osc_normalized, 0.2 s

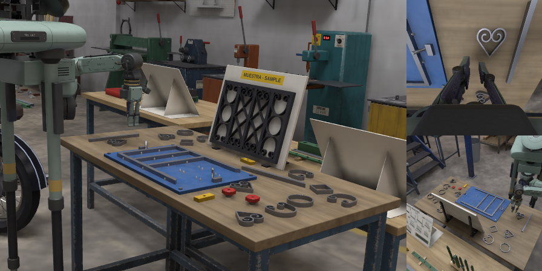R 550 -45 941, 0 0 -100, 25 97 -1, 19. Base. Camera -916 -1557 1359, 77 60 -22, 62 -78 4

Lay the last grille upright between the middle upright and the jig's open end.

[0.091, 0.312, -0.006, 0.000, 0.003, 0.007, 0.68, 0.000, 0.000, 0.000]
